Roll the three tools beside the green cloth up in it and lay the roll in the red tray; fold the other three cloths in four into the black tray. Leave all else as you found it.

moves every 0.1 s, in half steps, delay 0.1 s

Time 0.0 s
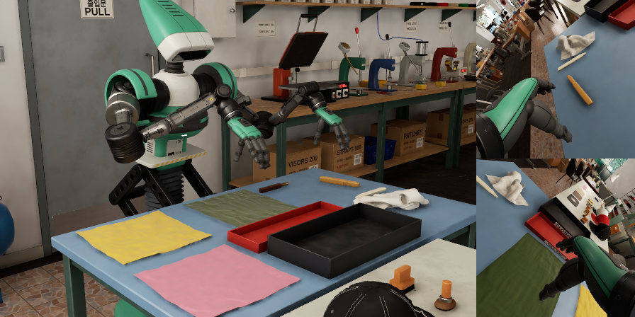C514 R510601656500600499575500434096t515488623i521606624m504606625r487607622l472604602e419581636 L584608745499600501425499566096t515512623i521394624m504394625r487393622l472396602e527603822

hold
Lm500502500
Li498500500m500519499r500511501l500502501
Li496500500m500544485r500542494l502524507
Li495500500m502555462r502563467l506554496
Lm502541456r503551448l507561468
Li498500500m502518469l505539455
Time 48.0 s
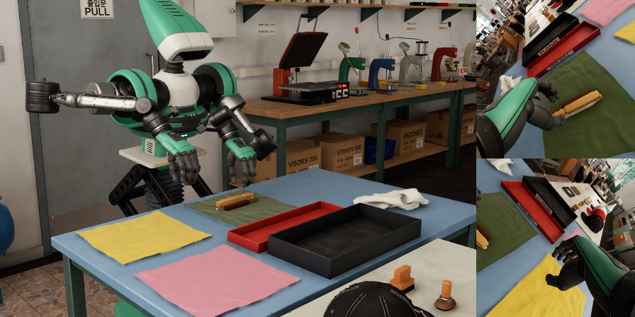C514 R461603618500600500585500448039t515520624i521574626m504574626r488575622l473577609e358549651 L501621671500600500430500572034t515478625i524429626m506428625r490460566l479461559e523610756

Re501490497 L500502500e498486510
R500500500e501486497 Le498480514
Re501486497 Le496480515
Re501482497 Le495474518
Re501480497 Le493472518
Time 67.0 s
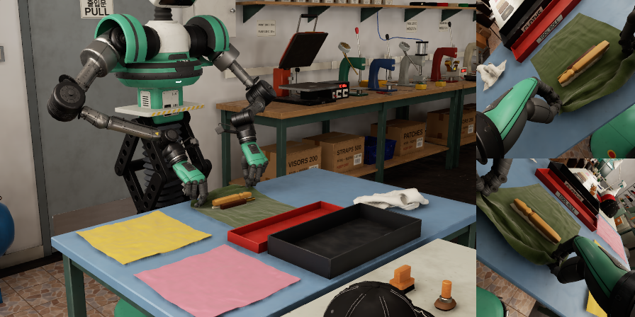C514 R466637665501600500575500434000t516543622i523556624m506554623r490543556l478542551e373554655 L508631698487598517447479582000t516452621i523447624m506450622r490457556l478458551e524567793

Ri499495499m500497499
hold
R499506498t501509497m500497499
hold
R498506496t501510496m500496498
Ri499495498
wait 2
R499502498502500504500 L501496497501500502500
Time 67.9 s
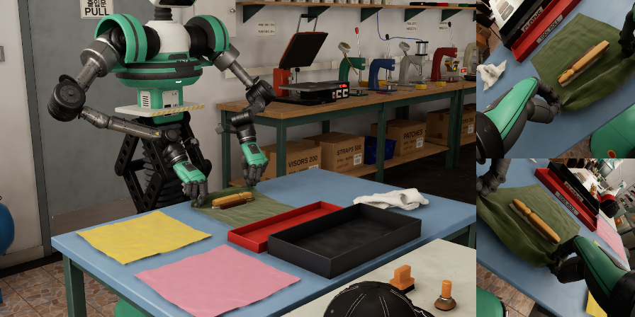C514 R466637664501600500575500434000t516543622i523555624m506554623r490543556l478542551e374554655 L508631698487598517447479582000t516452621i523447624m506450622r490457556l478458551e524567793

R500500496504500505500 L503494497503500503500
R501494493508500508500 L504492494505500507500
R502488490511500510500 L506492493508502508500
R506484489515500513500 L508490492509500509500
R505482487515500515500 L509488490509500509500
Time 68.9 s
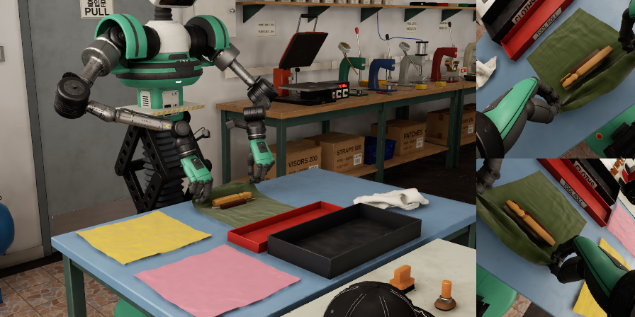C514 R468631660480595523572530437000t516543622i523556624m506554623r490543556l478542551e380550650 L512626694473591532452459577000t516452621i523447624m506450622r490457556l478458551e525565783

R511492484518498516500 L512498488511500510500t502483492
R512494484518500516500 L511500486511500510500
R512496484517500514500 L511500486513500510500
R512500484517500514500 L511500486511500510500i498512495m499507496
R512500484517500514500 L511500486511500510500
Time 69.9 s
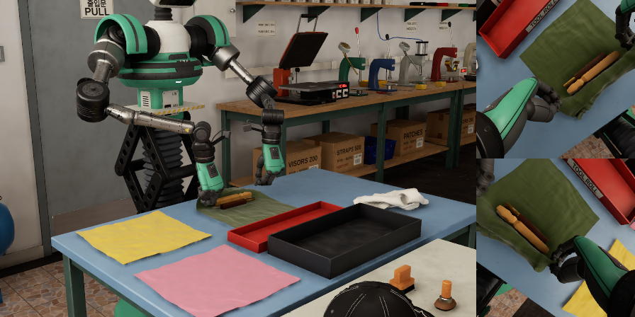C514 R473629654460579546561561450000t516543622i523556624m506554623r490543556l478542551e395553649 L516626689460579547460439568000t515450620i524446625m505452622r490457556l478458551e523561768

hold
Lt503484492m501506497
Lt502486493i497512495m501505498r500499499l500499499
Lt501494497i498507497m500501500r500499498l500499498
Lt499500500i499504499m499498502
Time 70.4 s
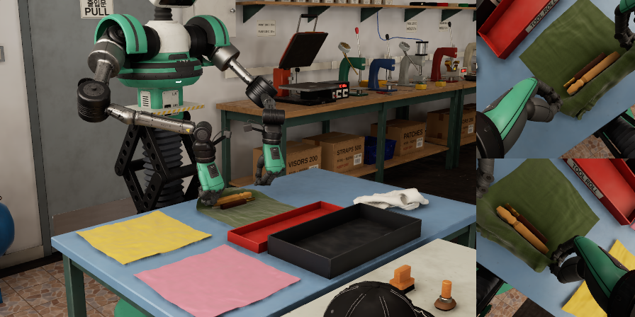C514 R473629654460579547561561450000t516543622i523556624m506554623r490543556l478542551e396553649 L516626689460579547460439568000t517451621i524446625m506452622r490457555l478458550e523561768

L498498501498502501500t498504500i499501499m499495502r500501500l500501500
R497498503497500497500 L497496503496504500500t498516502i501492501m500486503r500503503l501503503
R496498506494500496500 L494496507493506499500t498526503i502485501m500483502r500503511l501503509
R492498508493500494500 L493496510488508499500t498526503i501483501m500480502
R491500509492500492500 L490494511486510498500i499487500m500487501
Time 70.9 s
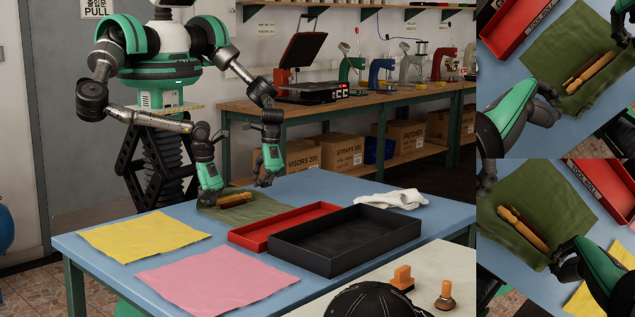C514 R472629654462581544563558448000t516543622i523556624m506554623r490543556l478542551e393552649 L515625689462581544462443573025t514474624i526433626m505434625r490460563l478461557e524562771

R490500511490500491500 L489490514484512498500t500506500i499494499r500500502
R490500513487500490500 L487490515481516497500r500500502l501500501
R490500511486502489500 L487490515481518497500r500500501
R489502514486502489500 L483492516481518495500i499500500m501500500
R489502514488500488500 L482490514481518495500t501499501i499501500
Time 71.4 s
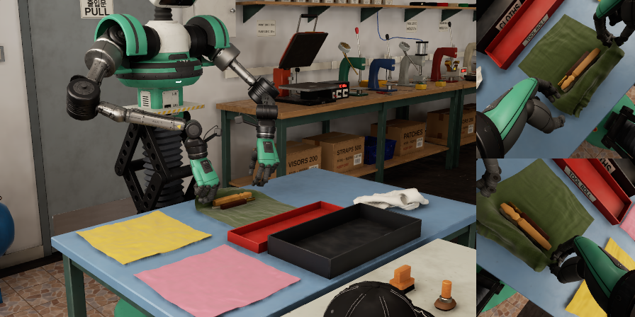C514 R470630657470589535567546442000t516543622i523556624m506554623r490543556l478542551e386551649 L512623693470589535472457586038t514480624i525427625m506427626r490460566l479461559e526564782

R489502514486500489500 L482490514481518495500
R489502514486500489500 L484490514481518495500
R490502513486500489500 L482492514482518495500
R491504510486500489500 L481490513482518493500
R491506510486500489500 L481490511482520493500
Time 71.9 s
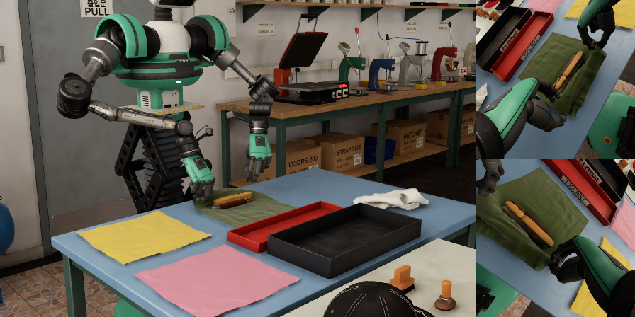C514 R468631660479595523572531437000t516543622i523556624m506554623r490543556l478542551e380550650 L508621696480595524485473595036t515479625i524428625m506427626r490460566l479461559e527564792

R490506511486500489500 L480492509484520494500
R490508513486500489500 L484496509484520494500
R491510510486500489500 L484498509484522494500
R491510510488500488500 L488500507487522495500
R491510510489500490500 L489498505489520496500
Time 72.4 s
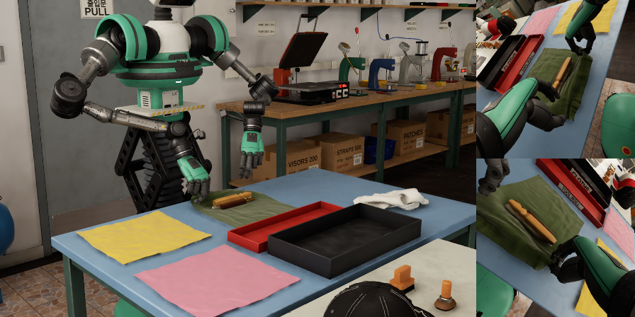C514 R466633662490599512574516435000t516543622i523556624m506554623r490543556l478542551e375551652 L504620697489599513503487599036t515479625i524428625m506427626r490460566l479461559e528563798

R493510510489500490500 L491498504492518497500
R494508507490500491500 L493500503492516497500
R494506507493500494500 L495500502495512498500
R496504506496500495500 L496500502497510499500
R497504503 L498500501497506499500
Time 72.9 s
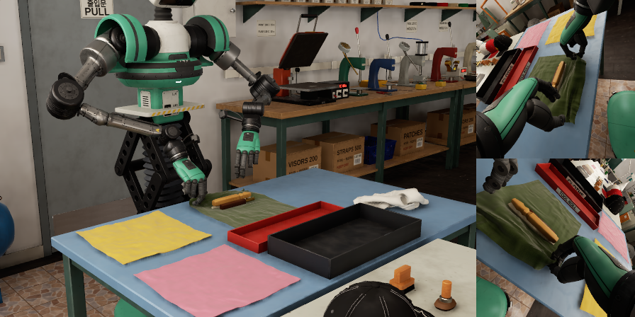C514 R465635664496600504575506434000t516543622i523556624m506554623r490543556l478542551e373552654 L502620698493599508516493598036t515479625i524428625m506427626r490460566l479461559e528563800

hold
hold
L500498500
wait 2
Rt501509497
Rt500503499i500498500m500500499r500498502l500499501
Rt499494501i500503501m500505501r500496505l501499503
Rt499489502i500505501m500507502r500498508l501498508
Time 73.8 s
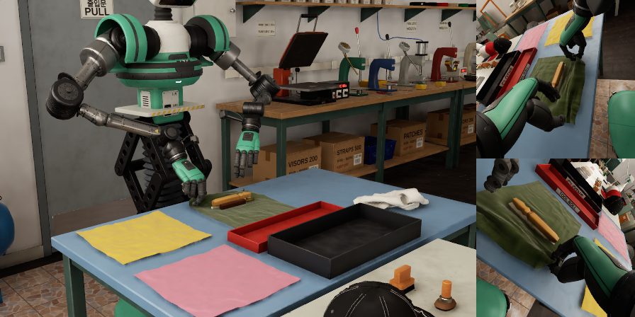C514 R465635664497600504575505434000t516543622i523556625m506555623r490541558l478541552e373552654 L502620698493599508516494598036t515479625i524428625m506427626r490460566l479461559e528562800

Rt499489502i500506501m500507502r500499507
Ri501503500
Rt500495501i500504500m500504500r500500502
Ri500503500l500500501
Rr500500501
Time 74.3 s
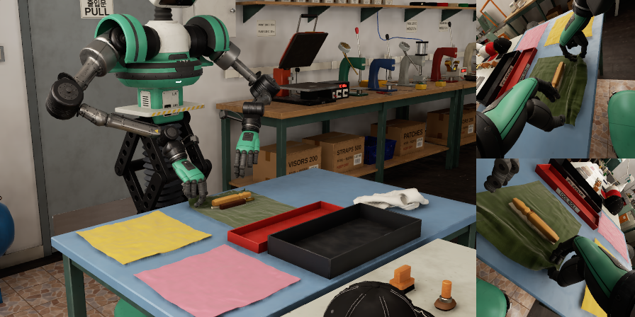C514 R465635664497600504575505434018t515530624i523563625m506563625r490540565l479539559e373552654 L502620698493599508516494598036t515479625i524428625m506427626r490460566l479461559e528562800

hold
R500498500t500497500i500503500m500503500
R500496500
R500494500t500497500i500503500m500503500
R500490500t500495500i500504500m500504500
R500486500t500497500i500503500
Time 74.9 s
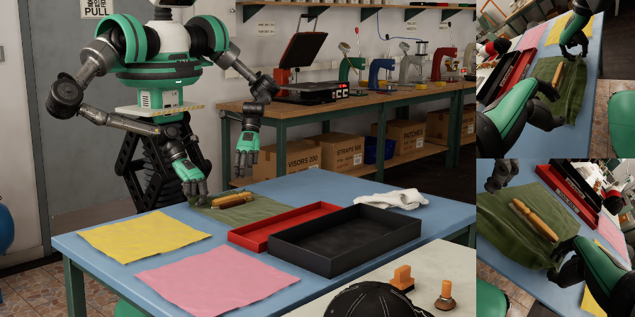C514 R465634664497600504575505434027t515526625i523568625m506568625r490540566l478539560e372551654 L502620698493599508516494598036t515479625i524428625m506427626r490460566l479461559e528562800

R500478500t500495500i500504500m500505500
R500476500
R500484500
hold
hold
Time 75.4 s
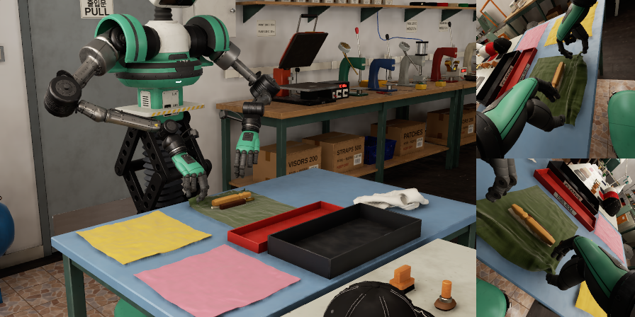C514 R465630664497600504575505434036t515521625i523572625m506573625r490540566l478539560e372550653 L502620698493599508516494598036t515479625i524428625m506427626r490460566l479461559e528562800

R501496502498496501500 L500500500500502500500
R501494502497492499500 L498500501500504500500
R499490503499488498500 L498500501500506500500
R500488504499484498500 L498500501500508500500
R500484504498478496500 L498500501497512499500
R500482504498474496500 L498502501497512499500
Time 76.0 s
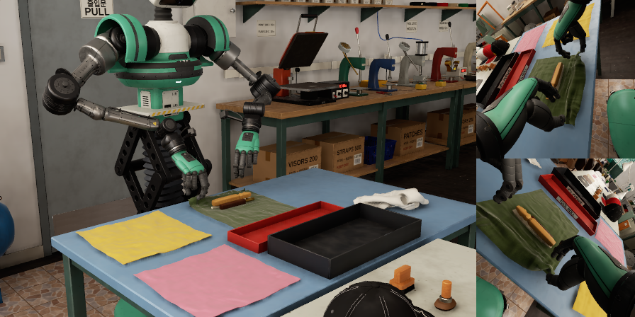C514 R465628665497600503581504442036t515521625i523572625m506573625r490540566l478539560e370547652 L502620698494600508522494597036t515479625i524428625m506427626r490460566l479461559e529562800

R500480504497470497500 L498502501497514499500
R503478507497466497500 L496502500497516499500
R503482507498464496500 L496502500497518499500
R501488506498464496500 L496502500497518499500
R501494506499464498500 L498500501497518499500
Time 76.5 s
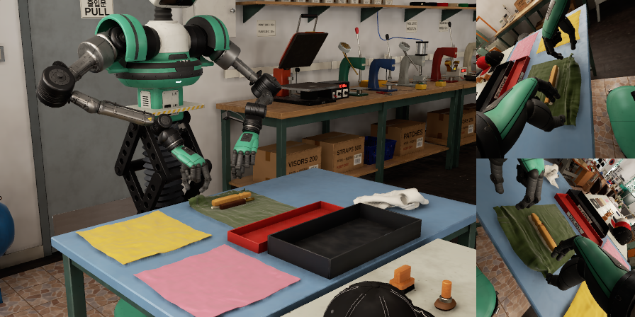C514 R465623666500600500595500468036t515521625i523572625m506573625r490540566l478539560e367540651 L501621698496600506535496594036t515479625i524428625m506427626r490460566l479461559e530561799

R501498506500464500500 L498500501497516499500
R502500505500464500500 L498502501497516499500
R501500506500464500500 L496502500497518499500
R501500506500464500500 L496502502497518499500
R500500504500464500500 L496502502497518499500e508492492
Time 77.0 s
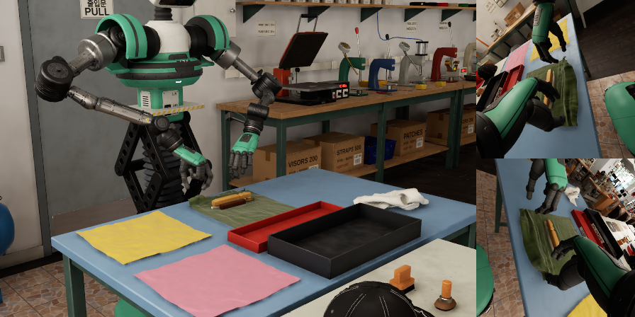C514 R466623668500600499600500499036t515521625i523572625m506573625r490540566l478539560e368537649 L500622698498600504549498587036t515479625i524428625m506427626r490460566l479461559e530560798

R501500506501464502500 L496502502498518501500
R501500506501464502500 L498500501497518499500
R503500507500464500500e519488487 L498502501497516499500
R501500506500464500500 L496502502497516499500
R502498505500464500500 L496502500497518499500
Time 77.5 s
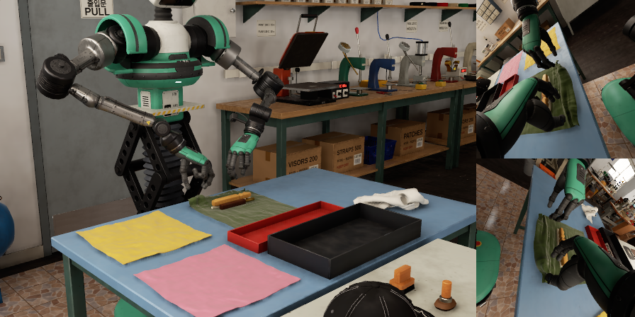C514 R466623669500600499595500531036t515521625i523572625m506573625r490540566l478539560e372534646 L500622698499600502562499578036t515479625i524428625m506427626r490460566l479461559e531559796

R501500506502464499500 L496502500497518499500
R501498506502466499500 L497502499499516498500
R500498504500470500500 L498500501500512500500
R502498504500476500500 L498500501500510500500
R502500504500480500500 L498500501497510499500
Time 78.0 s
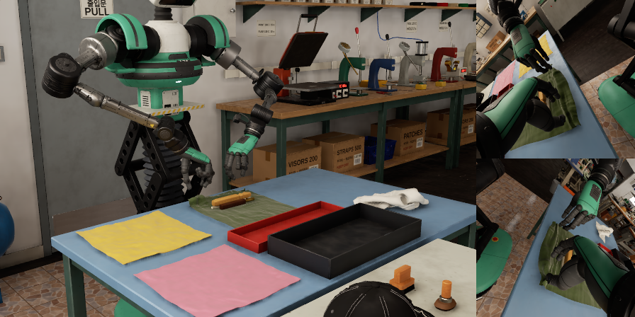C514 R466623670500600500582500557036t515521625i523572625m506573625r490540566l478539560e376535645 L499623698500600501572499569036t515479625i524428625m506427626r490460566l479461559e532559794

R502500504500484500500 L498500501497508499500
R501500502500488500500 L498500501500506500500
hold
L500500500
hold
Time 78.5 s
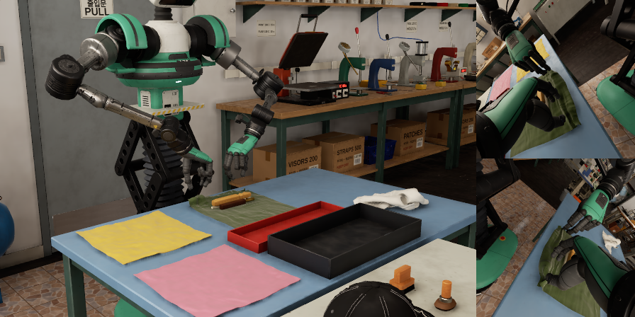C514 R467623671500600500576500565036t515521625i523572625m506573625r490540566l478539560e377536645 L499623698500600501576500565036t515479625i524428625m506427626r490460566l479461559e531559793

hold
R499504503 L498506501
R499512503 L496512502
R502522504 L494520501
R502526505 L493526499
R502530505 L493530499
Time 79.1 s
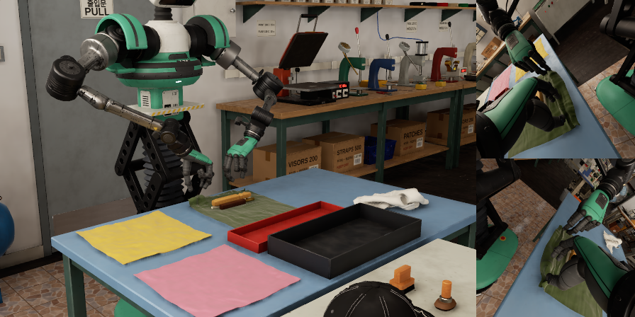C514 R467626671500600500576500565036t515521625i523572625m506573625r490540566l478539560e378538645 L498626698500600501576500565036t515479625i524428625m506427626r490460566l479461559e530560792

R501530506 L494530501498498501500
R501530506 L495530502
R501528508 L492530501
R502522505 L494524501499500498500
R501516502 L496518500
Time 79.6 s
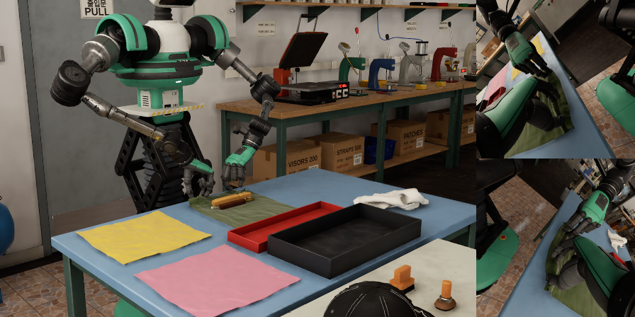C514 R467634673500600500576500565036t515521625i523572625m506573625r490540566l478539560e381542646 L496634699500600500576500565036t515479625i524428625m506427626r490460566l479461559e528563792

R500508500
hold
hold
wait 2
R500500500 L500502500
R500504500 L500504500
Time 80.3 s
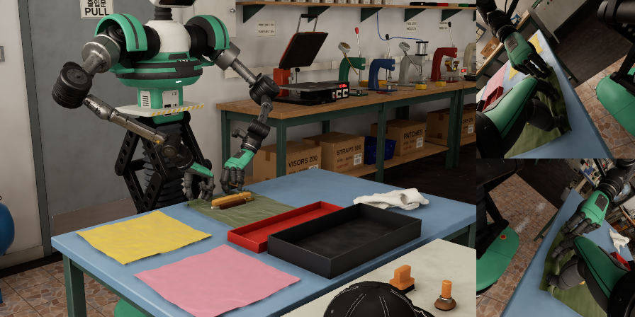C514 R467635673500600500576500565036t515521625i523572625m506573625r490540566l478539560e381542646 L496636698500600500576500565036t515479625i524428625m506427626r490460566l479461559e527564792

R501506502 L500506500
R501506502 L500506500
R500506500 L500506500
R500506500 L498506501
L498508501
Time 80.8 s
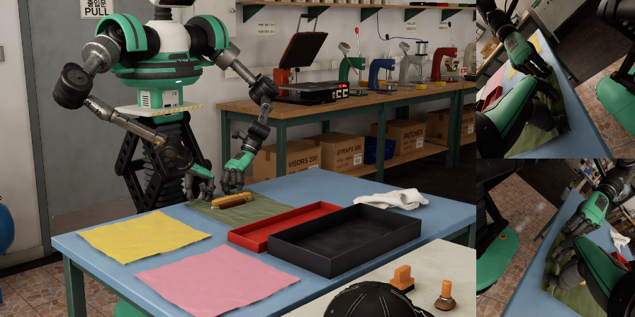C514 R467636673500600500576500565036t515521624i523572625m506573625r490540566l478539560e382543646 L496637698501600499576500565036t515479625i524428625m506427626r490460566l479461559e527564791

hold
R499506498t501501500 L501506502
hold
Ri500501500
Lm500500499
hold
Rt500503500i500499500 L498506501t500497500i500502500m500502500
R501506502t500509498i500496499m500497499r500500498l500500499 L497506499t501491498i499505499m500505499r500500498l500500499
Rt501515497i500493499m500494498r500500497l501500497 Lt501485497i499507499m500507499r500500497l500500497
R501504502t501516497i499493499m500493499 L497506499t502484496i499507498m500507498
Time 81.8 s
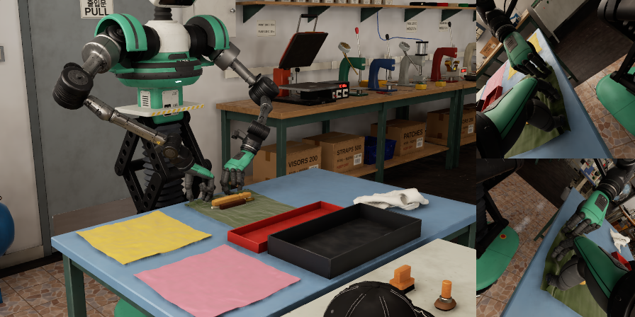C514 R468636673500600499576500565030t515525624i524570625m506571624r490540565l478539559e382543646 L496637698501600500576500565029t515474624i523430625m506431625r490460565l479461559e527564791

R501504502i499494499m500494499r500500497l501501497 L497504499i500507499m500506499r500500497l501500497
Rt500507499i499493499m500495500r500500497 Lt500494499i500507499m500505499r500500497
R500506500t500505499i500493499m500496499l500500498 L500506500l501499498
R500506500i500493499m500496499r500500497l500500498 L500506500t500497500i499506499m500503500r500500497l500500498
R500506500501500502500t500504499i500492499m500496499l500500498 L498506501t500496500i499506499m500503500l500500498
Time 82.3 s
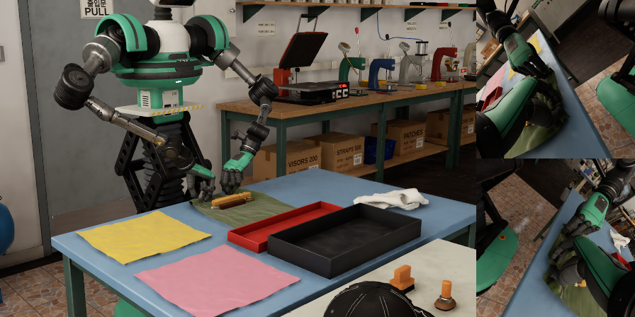C514 R468637674501600500576499565008t516540621i523565624m506562623r490540561l479540555e383543646 L495637697500600499576501565008t516460621i523436624m506439623r491460561l479460554e527565791

R500506500m500497500r500501497l500501498 L500506500t500496499i499506499m500503499r500499497l500500498
Ri499494499m500498500l500501498 L500508500t500496499i500506499m500503499l500499498
R497506499t500503500i499494499m500498500r500501498l500501498 L500508500i500506499m500503499
R500506500i499494499m500498500r500501498 L500506500r499499499l500499499
R500508500m500498500l500501499 Lt500498500i499505499m500502500l500499499
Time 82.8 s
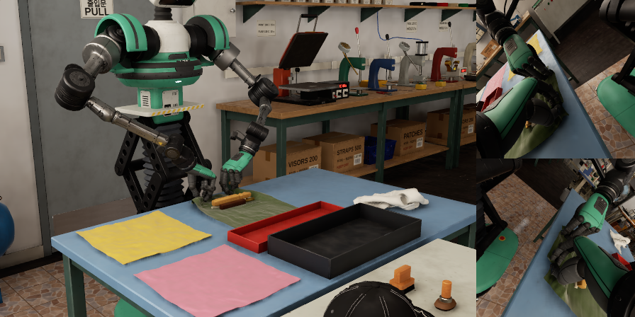C514 R469637675501600501576499565000t516544620i523561624m506558622r490541557l478541552e383544646 L494637697500600499576501565000t516456620i523441624m506443622r491459557l479460552e526565790

Rt500503499i499494499m500497500r500502499 L500508500m500502500r499499499
R497506499i500494499 Lt500498500i499505499m500503500r500499499
R499506498t500504499 L500508500t500497499
R500508500t501505498m500497499 Li500504499r500498499
Ri499494498m500496499 L500508500t500496499i500504499m499503499
